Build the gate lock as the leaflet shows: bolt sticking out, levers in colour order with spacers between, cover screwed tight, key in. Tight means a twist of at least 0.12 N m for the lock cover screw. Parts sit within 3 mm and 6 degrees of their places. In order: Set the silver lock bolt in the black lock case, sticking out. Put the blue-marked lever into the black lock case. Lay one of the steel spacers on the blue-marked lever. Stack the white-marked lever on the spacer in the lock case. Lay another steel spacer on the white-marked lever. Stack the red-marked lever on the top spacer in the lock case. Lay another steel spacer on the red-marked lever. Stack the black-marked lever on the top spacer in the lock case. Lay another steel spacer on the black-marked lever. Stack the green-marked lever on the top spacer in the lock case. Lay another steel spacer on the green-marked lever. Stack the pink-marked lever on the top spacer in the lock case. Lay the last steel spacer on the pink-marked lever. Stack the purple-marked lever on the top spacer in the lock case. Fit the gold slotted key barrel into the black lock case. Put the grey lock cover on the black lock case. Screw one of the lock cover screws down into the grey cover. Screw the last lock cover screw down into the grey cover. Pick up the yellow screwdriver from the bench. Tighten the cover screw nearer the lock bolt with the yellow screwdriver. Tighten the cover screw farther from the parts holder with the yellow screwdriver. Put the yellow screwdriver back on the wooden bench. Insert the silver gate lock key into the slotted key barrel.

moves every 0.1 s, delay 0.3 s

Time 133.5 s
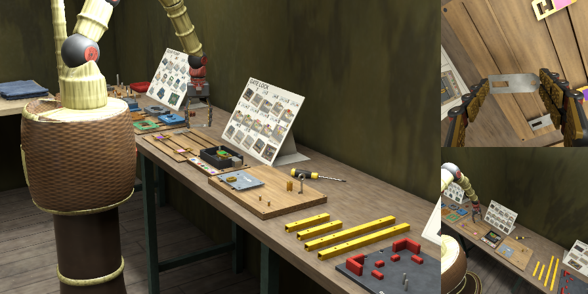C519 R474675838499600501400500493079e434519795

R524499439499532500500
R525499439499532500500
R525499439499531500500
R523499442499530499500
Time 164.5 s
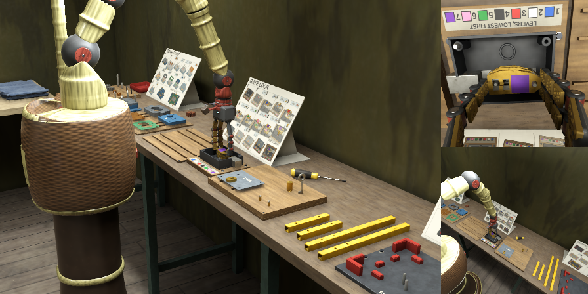C519 R499682778500600500450500587082e455519761

hold
hold
hold
hold
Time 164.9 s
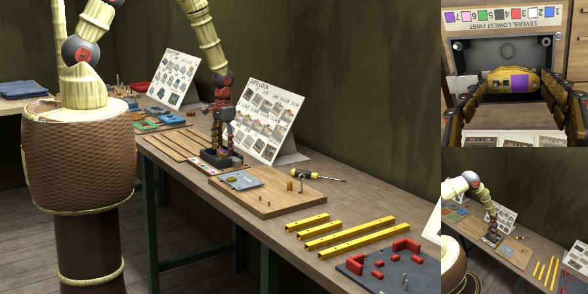C519 R499682778500600500450500587086e455519761

R499493498
R500487497500500500460
R504481492500500500460
R510480484500500500460
R519484470
R527490458
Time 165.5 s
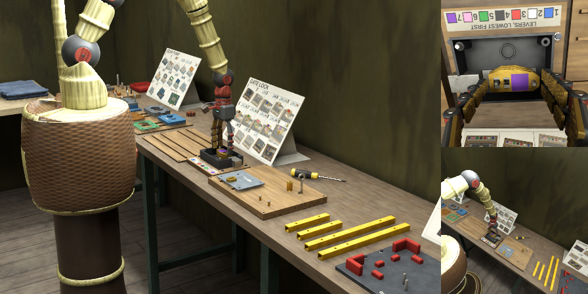C519 R499680777500600500450500587086e454517760

R533494450
R536495448500500500460
R535495447500500500460
R535494447499500499465
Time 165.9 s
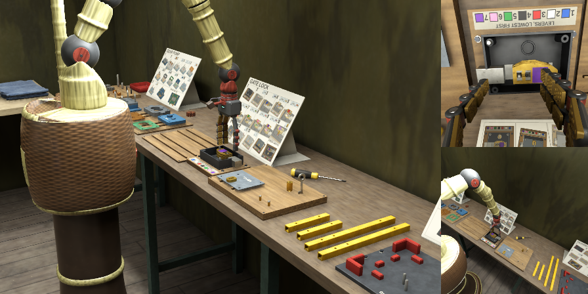C519 R508674765500600500450499587076e457515749

R534494447499500499500
R535494448
R535495448
R535495448
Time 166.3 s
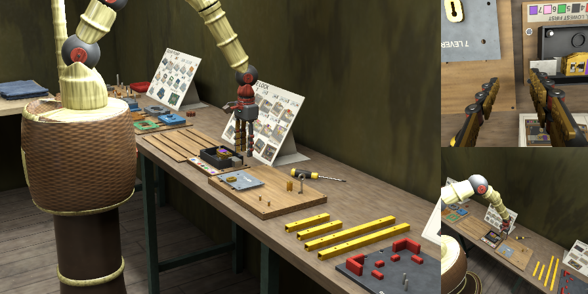C519 R523673744499600501450499587045e463518736

R535495448
R534494448
R532495451
R530496455
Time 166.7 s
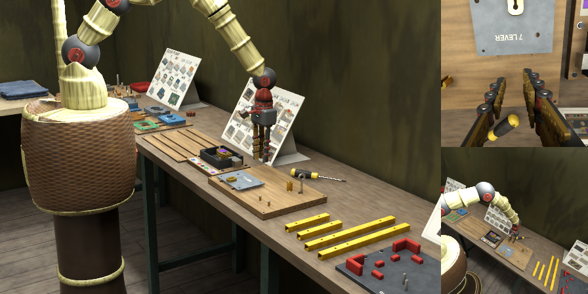C519 R538671722499600501450499587028e468524724

R524505465
R516513476
R507518488
R503516496
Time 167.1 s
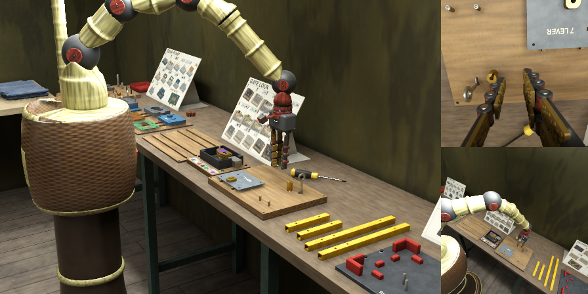C519 R552670703499600501450499587028e474533714

R499509500
hold
hold
hold
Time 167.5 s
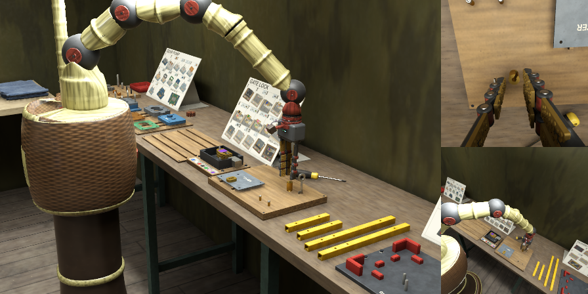C519 R555678698499600501450499587028e476539712

R499499501
R499499502
R499499503
hold
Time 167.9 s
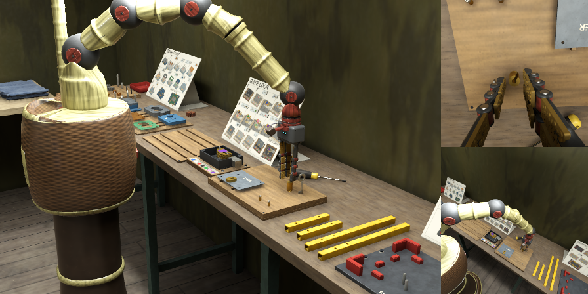C519 R555678698500600500450500587028e476539712

hold
hold
R499499501500507500500
R499500500500515500500
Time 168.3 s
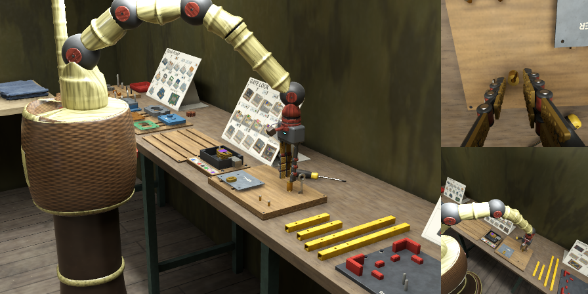C519 R555678698500600500450500587028e476539713

R500501500500524500500
R500501500500530500500
R500501500500528500500
R499501500500522500500
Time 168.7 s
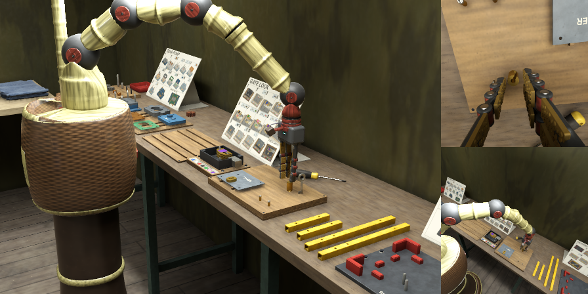C519 R555679698499600500462500593028e477540713

R499505500499513499500
R498509501499506499481
R498508501500502500500
hold
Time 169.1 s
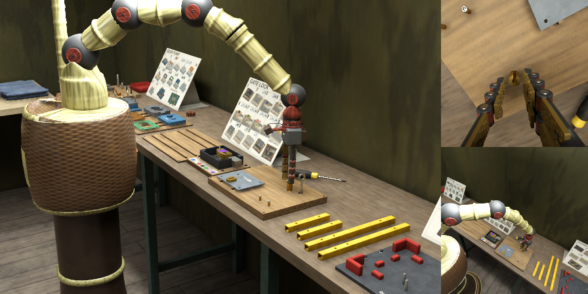C519 R556680698500600501497499600028e477542712

hold
hold
R498498501
hold
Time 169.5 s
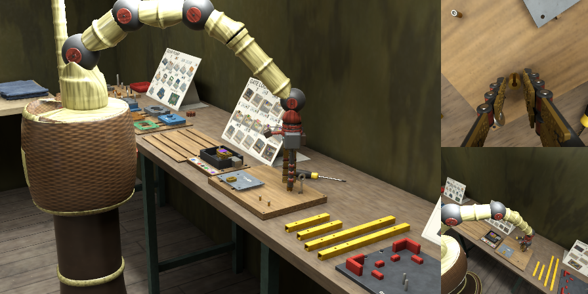C519 R556683698500600500500500600025e478543712

hold
hold
hold
hold
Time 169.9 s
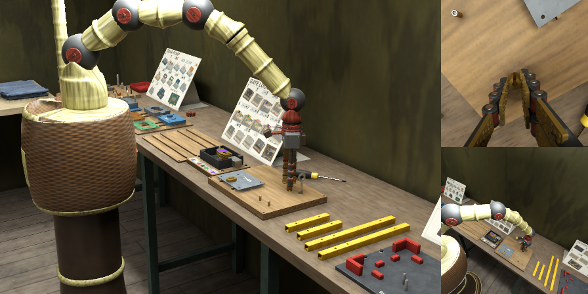C519 R556683698500600500500500600018e478543712

hold
hold
hold
R498497501
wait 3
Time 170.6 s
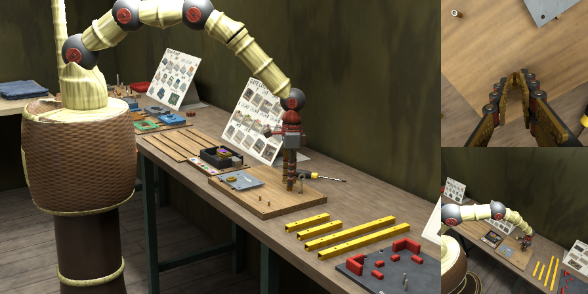C519 R556683698500600500500500600017e478543712

R498488500
R498478500
R498468502
R494467506500499500500
R486473515500497500500
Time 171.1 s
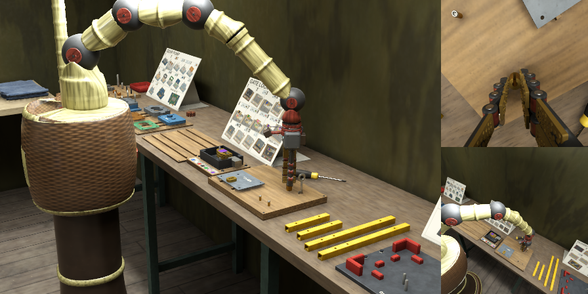C519 R556681698500600500500500600017e476540712

R477484525500495500500
R467493536500493501500
R461496543500491501500
R457499547500491501500
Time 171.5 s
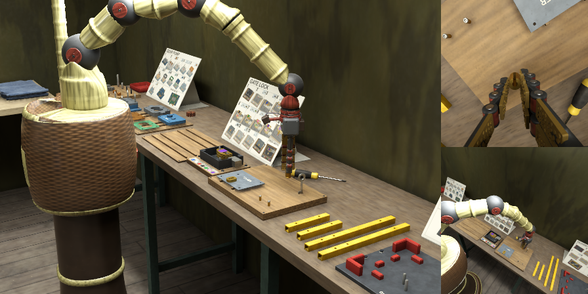C519 R552670701500600500497500600017e472530716

R457499547500491500500
R457499547501491500500
R457498547501491501500
R457499547501491501500
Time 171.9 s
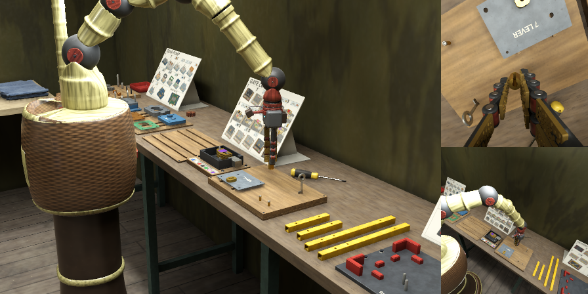C519 R539669716500600500487500599017e467522723

R457499547500491501500
R457499547500491501500
R457499547501491500500
R457499547501491500500
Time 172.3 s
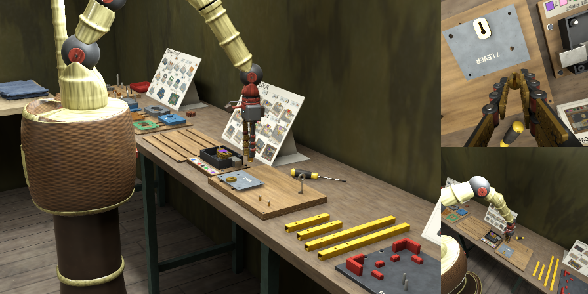C519 R520669737500600500473500596017e458513736

R458499545501491500500
R464498540501492501500
R470500532501493501500
R480505522501495501500
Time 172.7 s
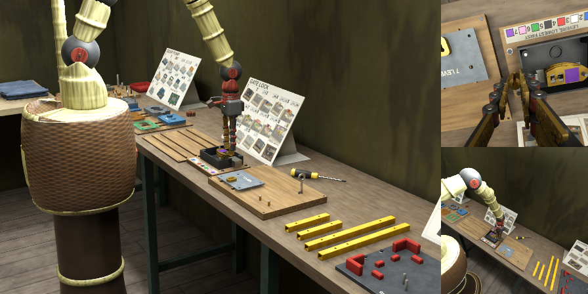C519 R502669757501600500461501592017e450508748

R487510513
R494513506
R498515501
R498516499500499500500
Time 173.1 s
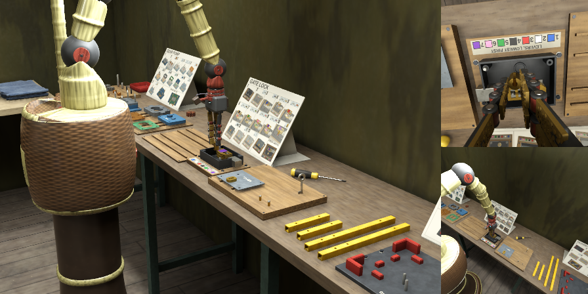C519 R492670768500600500454500589017e447507753

R499514499
R499508499
hold
hold
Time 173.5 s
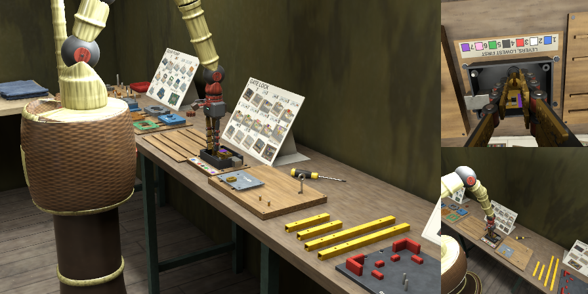C519 R490677770499600500453500588017e450512756

R499497499
hold
hold
hold
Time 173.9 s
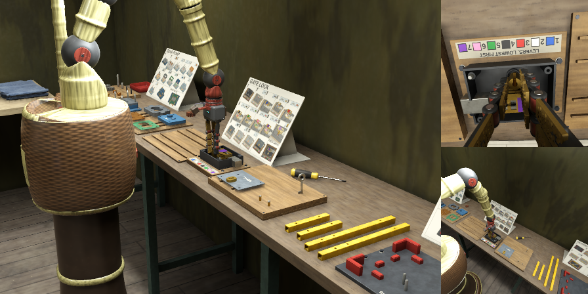C519 R490679770500600500452500588017e451514756

R500499497
R500498497
R500498498
hold
hold
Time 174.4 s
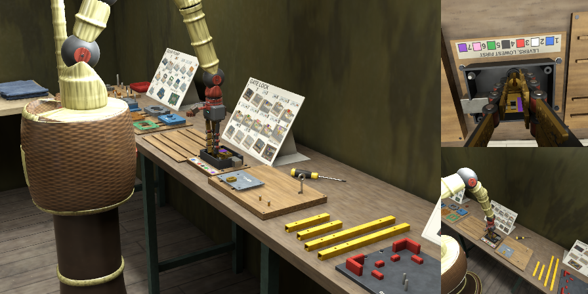C519 R490679770500600500452500588017e451514756

R500499499
R500500498
R500502498
R500503499
R500503499
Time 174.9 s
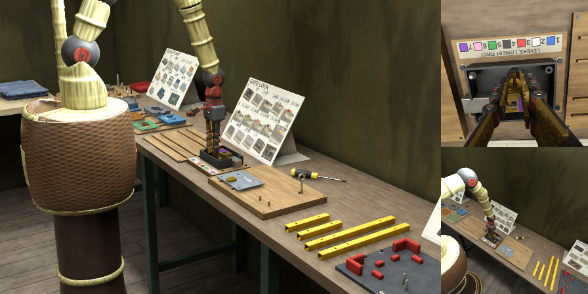C519 R491679770500600500452500588017e451514756

R499503499
R499504499
R499498499
hold
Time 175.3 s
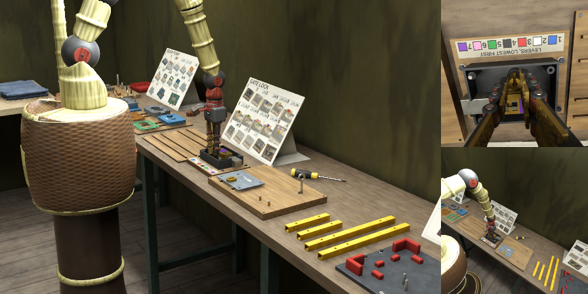C519 R491681770500600500452500588017e452515756

hold
hold
hold
hold
